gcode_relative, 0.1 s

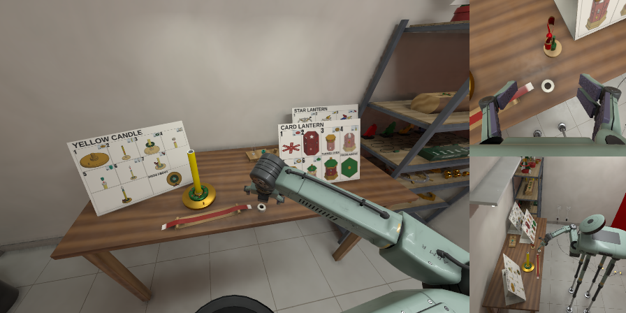R 640 -111 869, 44 -12 -89, -26 -96 0, 104. Base. Camera 243 0 1344, 81 0 -59, 0 -100 0

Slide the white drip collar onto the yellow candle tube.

G91 G1 X0.0 Y0.0 Z-12.5 A0.0 B0.0 C-0.2 S64.5
